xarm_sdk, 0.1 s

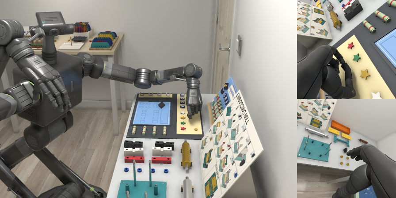R 427 -408 398, 0 0 -100, 100 0 0, 96, tips 15 -12 123, 21 106 124, 4 106 125, -13 107 122, -28 104 102. L 599 307 23, 0 1 -100, -38 93 0, 24, tips 16 -20 107, 16 -74 107, 6 -45 63, -10 -43 56, -22 -42 51. Base. Camera 1080 -1048 818, -42 80 -44, 89 45 -2
right.set_servo_cartesian([426.6, -408.0, 397.7, -179.8, -0.1, 90.1])
right.set_gripper_position(850)
right.move_thumb(15.0, -12.0, 123.1)
right.move_index(21.1, 105.6, 124.2)
right.move_middle(4.0, 106.3, 125.3)
right.move_ring(-12.5, 106.7, 121.6)
right.move_little(-28.1, 104.4, 102.2)
left.set_servo_cartesian([598.9, 307.4, 23.1, 179.8, 0.3, -157.7])
left.set_gripper_position(215)
left.move_thumb(16.3, -20.0, 106.7)
left.move_index(16.4, -73.9, 107.4)
left.move_middle(6.3, -44.7, 63.0)
left.move_ring(-10.1, -43.0, 55.8)
left.move_little(-21.9, -42.1, 50.5)
base.move(0.0, 0.0, 0.0)

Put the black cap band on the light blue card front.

right.set_servo_cartesian([426.1, -407.6, 398.1, -179.7, -0.1, 90.0])
left.set_servo_cartesian([548.2, 326.3, 27.1, 179.8, 0.0, -157.7])
left.set_gripper_position(81)
left.move_thumb(16.9, -31.0, 104.3)
left.move_index(18.4, -63.1, 104.1)
left.move_middle(6.3, -44.7, 62.9)
left.move_ring(-10.2, -43.5, 55.5)
left.move_little(-21.5, -42.1, 50.4)
